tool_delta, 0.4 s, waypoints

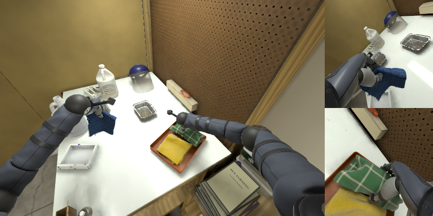R 157 686 537, -3 100 -4, 65 5 76, 80, tips 16 4 126, 20 98 126, 4 98 125, -12 97 121, -27 95 106. L -304 466 461, -4 99 13, 28 13 -95, 0, tips 14 -46 121, 21 -60 125, 4 -58 125, -12 -54 121, -27 -56 110. Base. Head -14 42. Camera 1618, 0 67 74, 100 0 0

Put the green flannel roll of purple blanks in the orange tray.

R501500502500500500485t501529498i500483502m500492500r500497500 L500501499t504488494i499511496m500504498r500500500l500500500 E499500
